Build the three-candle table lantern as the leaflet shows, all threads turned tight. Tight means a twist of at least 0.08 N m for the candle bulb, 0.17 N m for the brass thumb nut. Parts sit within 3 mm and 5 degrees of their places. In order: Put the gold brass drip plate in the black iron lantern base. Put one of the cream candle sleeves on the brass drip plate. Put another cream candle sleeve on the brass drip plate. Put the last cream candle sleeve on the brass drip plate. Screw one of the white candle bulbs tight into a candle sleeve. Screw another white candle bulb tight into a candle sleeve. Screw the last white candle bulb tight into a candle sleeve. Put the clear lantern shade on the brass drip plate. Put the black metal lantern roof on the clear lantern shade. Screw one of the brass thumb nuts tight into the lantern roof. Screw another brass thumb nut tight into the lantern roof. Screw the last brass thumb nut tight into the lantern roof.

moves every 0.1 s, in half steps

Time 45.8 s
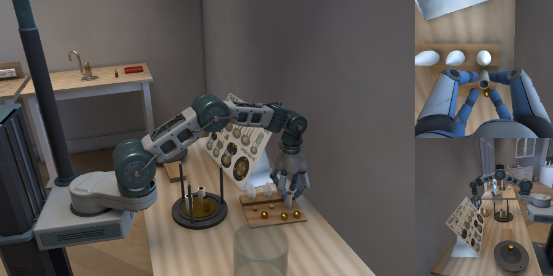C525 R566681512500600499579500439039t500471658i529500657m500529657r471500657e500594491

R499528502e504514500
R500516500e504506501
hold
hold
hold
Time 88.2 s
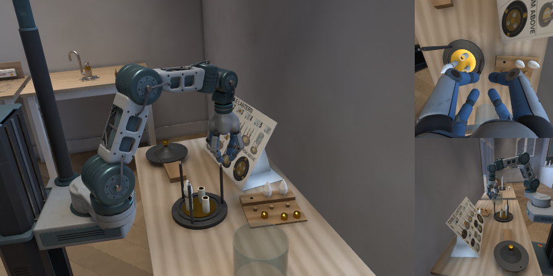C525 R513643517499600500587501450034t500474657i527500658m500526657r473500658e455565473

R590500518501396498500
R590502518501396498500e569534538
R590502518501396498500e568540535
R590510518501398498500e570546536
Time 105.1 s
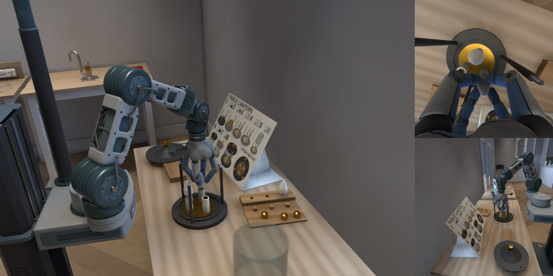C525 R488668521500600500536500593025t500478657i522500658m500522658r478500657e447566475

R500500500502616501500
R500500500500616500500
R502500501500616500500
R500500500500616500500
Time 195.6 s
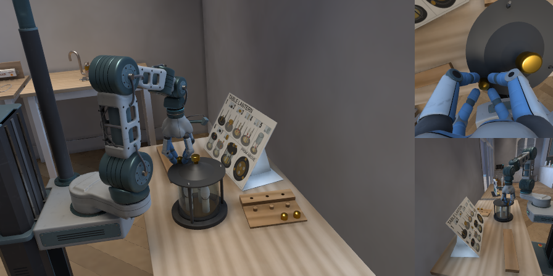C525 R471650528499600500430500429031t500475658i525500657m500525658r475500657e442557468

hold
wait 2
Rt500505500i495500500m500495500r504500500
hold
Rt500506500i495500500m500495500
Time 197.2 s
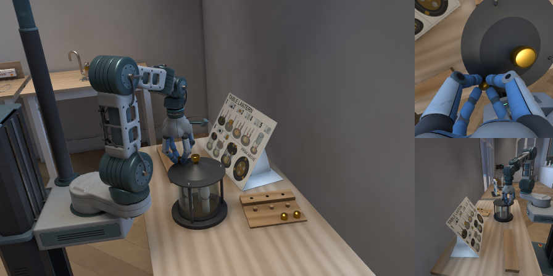C525 R471649528500600500415500448019t500481658i519500657m500520658r481500657e442557468

R500500500500616500500t500508496i489500495m500488494r509500496
R499500502500618500500t500509495i488500494m500486493r510500495
R499500502500620500500r511500495e494504504
R499500502500620500500
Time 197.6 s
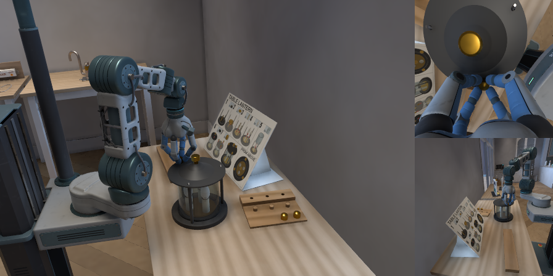C525 R471650528500600500405500531019t500482657i519500657m500519658r481500657e441557468

R500500500500620500500t500509496i487500494r510500495
R499500502499618502500i488500494
R499500502500618500500
R500500500500620500500
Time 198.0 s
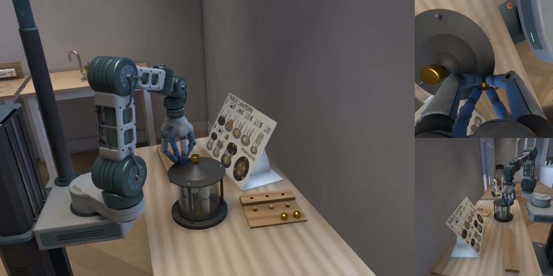C525 R471650528500600500462500593019t500481657i519500657m500519658r481500657e441557468

R500500500500620500500
R500500500500618500500
R500500500500618500500
R500500500500620500500
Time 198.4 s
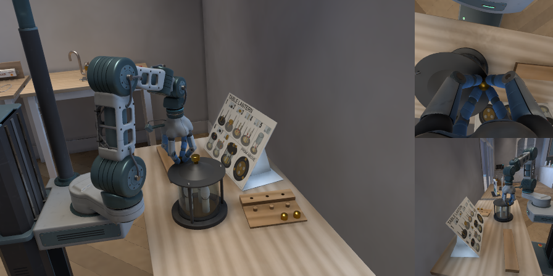C525 R471650528500600500546500589019t500482657i519500657m500519658r481500657e441558468

R500500500500620500500e493506502
R500500500500618500500
R500500500503618499500
R502500501500620500500
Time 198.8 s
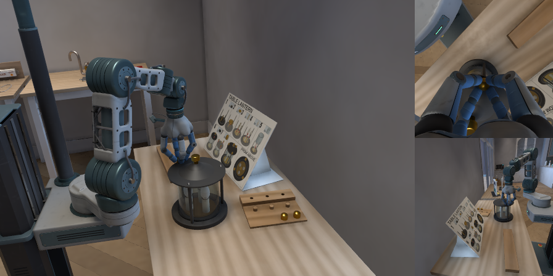C525 R471650528500600500598500522019t500482657i518500657m500519658r481500657e440558468

R500500500500620500500
R500500500500618500500
R500500500501618498500
R500500500500620500500
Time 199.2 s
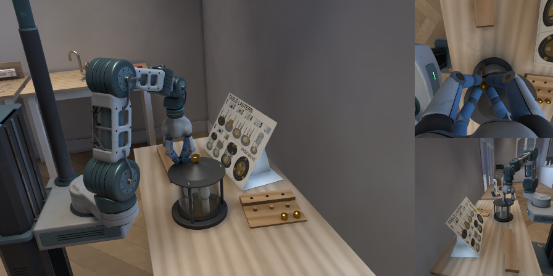C525 R471650528500600500579500439019t500482657i519500657m500519658r481500657e439559469

R500500500502620501500e491506501
R500500500500618500500
R498500499500618500500
R500500500500592500500
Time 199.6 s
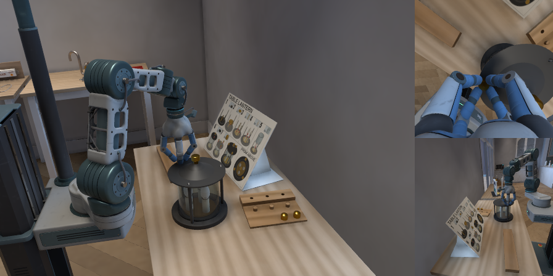C525 R471650528500600500505500400019t500482657i519500657m500519658r481500656e438560469

R500500500500548500500
hold
hold
hold
Rt500504498i494500497m500493497r505500498
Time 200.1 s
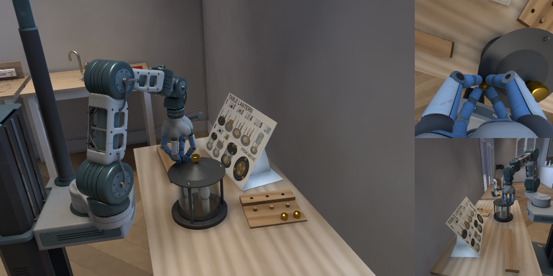C525 R471650528500600500484500401019t500481657i519500657m500520658r481500657e438560469

Rt500501500i499500500m500501500r499500500
Rt500498500i502500500m500502500r498500500
Rt500496500i504500500m500504500r496500500
Rt500494500i506500500m500505500r494500500
Rt500494500
Rt500497500r498500501
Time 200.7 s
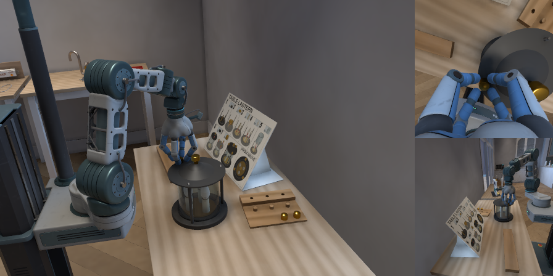C525 R471650528500600500484500401030t500475658i524500658m500525658r475500657e438560469

Ri501500500
R500500500500474500500
R500500500500428500500m500500499
R500500500500394500500
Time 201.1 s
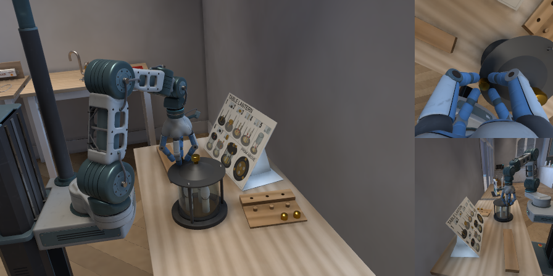C525 R471650528500600500507500400032t500474658i525500658m500526658r475500658e438559469

R501500498500382500500
R501500498500382500500
R500500500500382500500
R499500502500380500500
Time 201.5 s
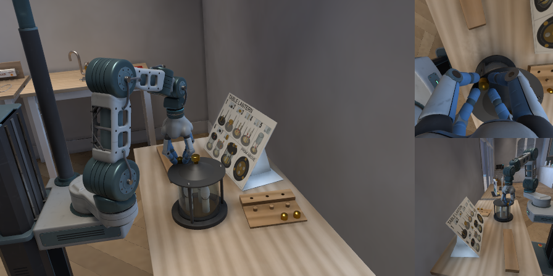C525 R471650528500600500580500441032t500474658i525500658m500526657r475500658e439559469

R500500500500380500500
R500500500500382500500
R500500500500382500500
R500500500500382500500
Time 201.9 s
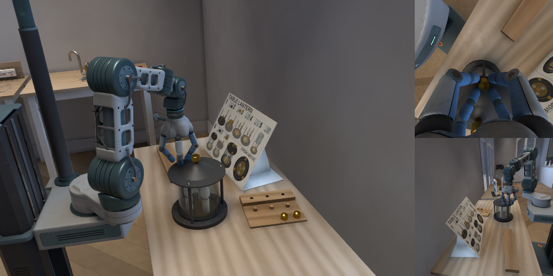C525 R471650528500600500597500523032t500474658i525500658m500526657r475500658e440558468

R500500500500382500500e497502501
R500500500500382500500
R498498499500380500500
R500500500500380500500
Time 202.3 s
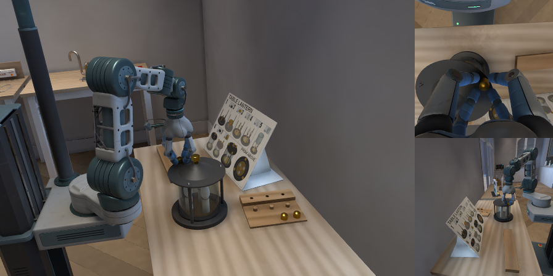C525 R471650528500600501545499589032t500474658i525500658m500526657r475500658e440558468

R500500500498382499500
R500500500498382499500
R500500500500382500500
R500500500500380500500
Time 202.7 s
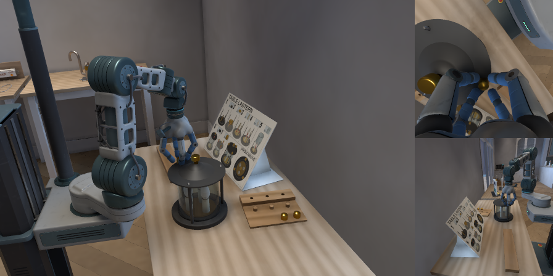C525 R471650528500600500461500592032t500474658i525500658m500526657r475500658e441557468

R500500500500380500500
R500500500500382500500
R500500500500382500500
R500500500501382498500
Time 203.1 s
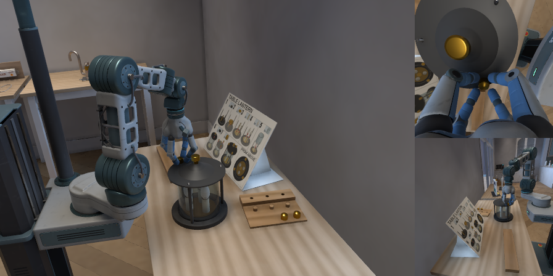C525 R471650528499600500404499529032t500474658i525500658m500526657r475500658e442557468

R500500500501380498500
R500498500500380500500
R500498500500382500500
R500500500500408500500
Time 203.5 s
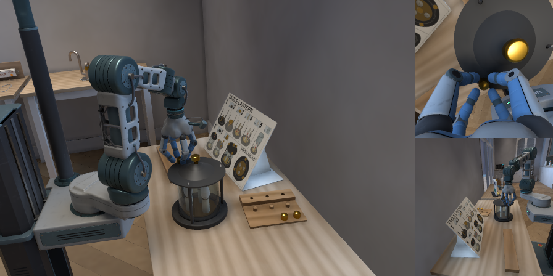C525 R471650528500600500416500445032t500474658i525500658m500526657r475500658e442557468

R500500500500454500500
R500500500
hold
hold
Rt500505500i495500500m500496501r506500500
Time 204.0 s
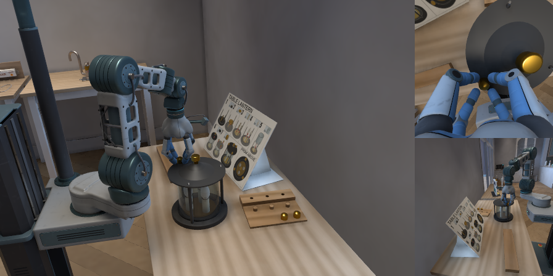C525 R471650528500600500429500429032t500474658i525500658m500526657r475500658e442557468

hold
Rt500505500i495500500m500495500r506500500
Rt500506500i494500500m500494500r506500500
Ri494500500m500494500r501500500
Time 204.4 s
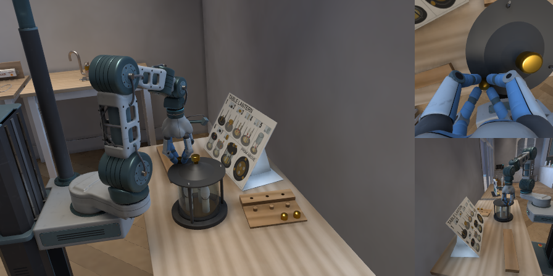C525 R471650528500600500429500430022t500480658i521500658m500521658r480500658e442557468

Rt500501499i498500499m500499499r502500499
Rt500504497i494500496m500494496r507500496
Rt500507496i489500494m500490494r513500494
Rt500508496i488500494m500489495r513500494
hold
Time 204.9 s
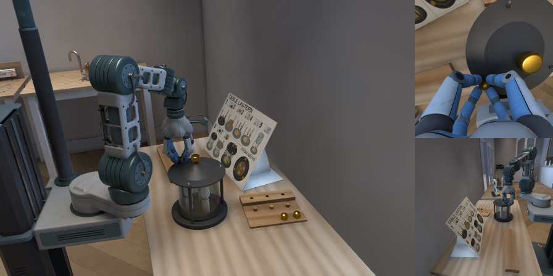C525 R471650528500600500429500430019t500481657i520500658m500519657r481500658e442557468

R500500500500524500500
R500500500500572500500
R500500500500606500500i488500494m500489495r513500494
R500500500500618500500t500508497i487500494m500488495
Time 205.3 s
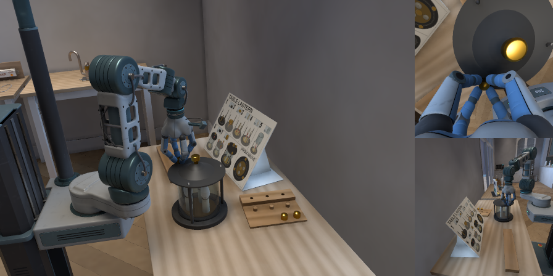C525 R471650528500600500406500467019t500481657i520500657m500519657r481500658e442557468

R500500500500618500500
R500500500500618500500e493504502
R500500500500620500500
R498500499500620500500
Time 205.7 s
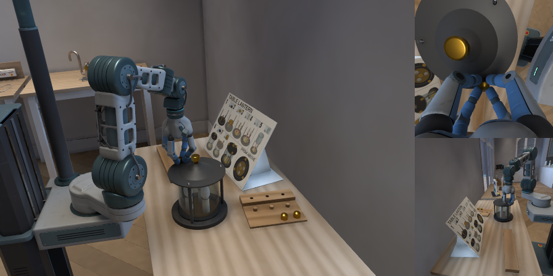C525 R471650528500600501414500551019t500481657i519500657m500519657r481500658e441557468

R500500500499618502500
R500500500500618500500
R500500500500620500500
R500500500500620500500
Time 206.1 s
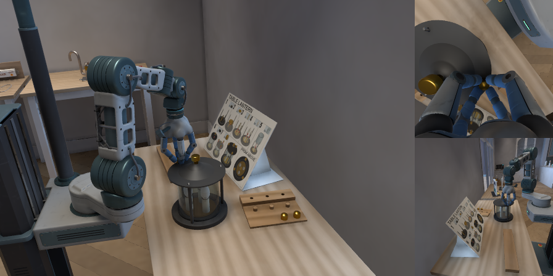C525 R471650528500600500483500599019t500481657i519500657m500519657r481500658e441557468

R500500500500618500500
R500500500500618500500
R500500500502620501500
R500500500502620501500e494506500
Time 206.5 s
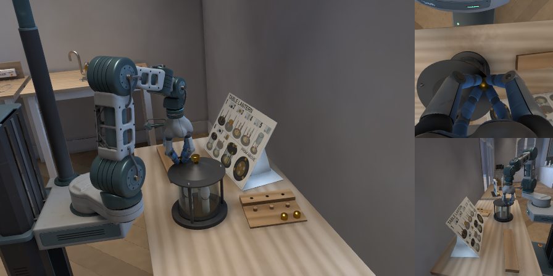C525 R471650528500600500565500576019t500481657i519500657m500519657r481500658e440557468

R499500502500618500500
R499500502500618500500
R500500500502618501500
R500500500502620501500
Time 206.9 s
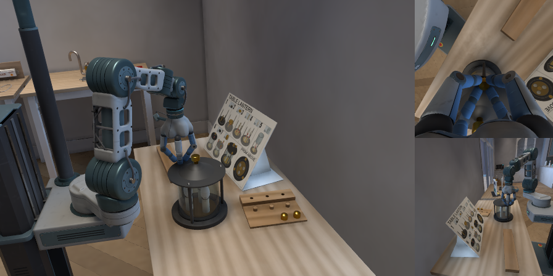C525 R471650528500600500600500500019t500481657i519500657m500519657r481500658e440558468

R500500500500620500500
R500500500500618500500
R500500500500618500500
R500500500500620500500e490506503
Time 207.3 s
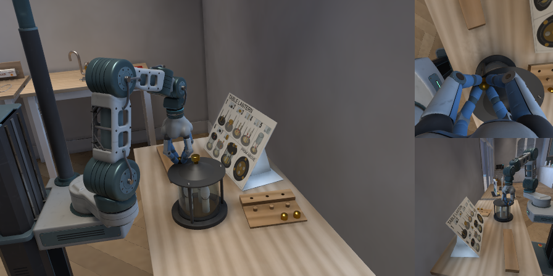C525 R470650528500600500565500424019t500481657i519500657m500519657r481500658e439559469

R500500500500620500500
R500500500501620498500
R502502501500592500500
R500500500500546500500
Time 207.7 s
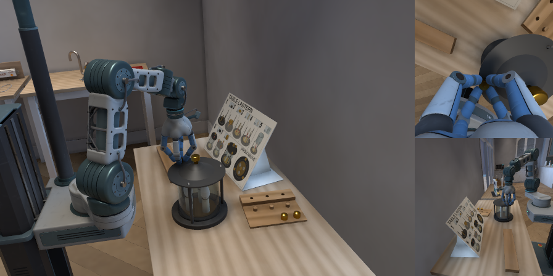C525 R471650528500600500490500401019t500482657i519500657m500519657r482500658e438560469

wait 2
Rt500506497i491500495m500491495r510500495
R500500500500500500500t500502499i497500499m500497499r503500499
Rt500499500i501500500m500501500r499500500
Rt500497500i503500500m500503500r497500500
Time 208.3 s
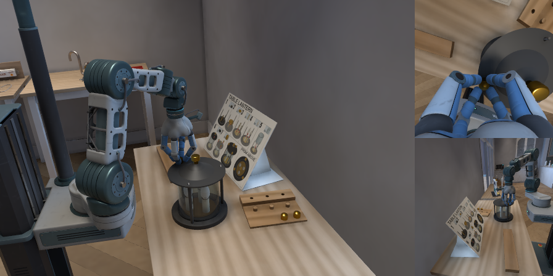C525 R471650528500600500484500401021t500480658i521500658m500520658r480500658e438560469

Rt500495500i505500500m500505500r495500500
Rt500494500i506500500m500506500r493500500
Rt500496500i504500500m500504500r495500500
Ri501500500
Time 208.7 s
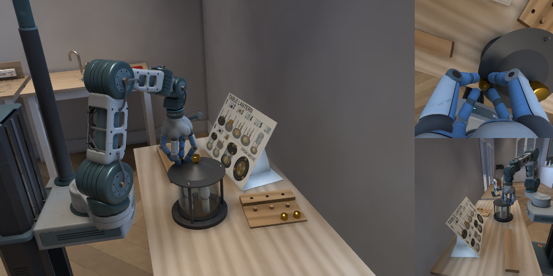C525 R471650528500600500484500401032t500474658i526500658m500526658r474500658e438560469

R500500500500492500500r500500499
R500500500500452500500
R500500500500408500500
R500500500500386500500
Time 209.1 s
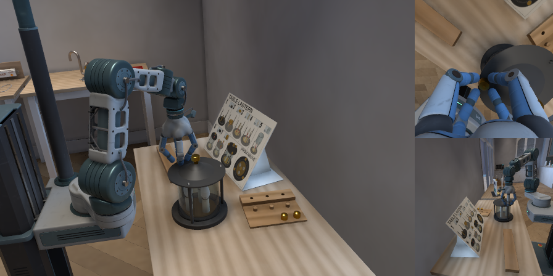C525 R471650528500600500528500404033t500474658i525500658m500526658r475500657e438559469

R500500500500382500500
R500500500500382500500
R502500501500382500500
R500500500500380500500
